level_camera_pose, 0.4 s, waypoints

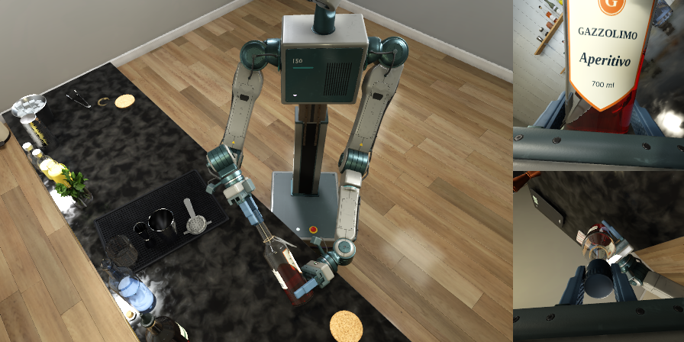R -58 926 530, 47 58 -67, 27 63 73, 33. L 49 1070 356, -81 0 -58, -34 82 47, 76. Camera 1168, -5 79 61, 100 6 0
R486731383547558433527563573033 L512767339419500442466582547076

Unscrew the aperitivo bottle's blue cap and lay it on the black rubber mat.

R486731383547558433442577527000 L512767339419500442466582547066
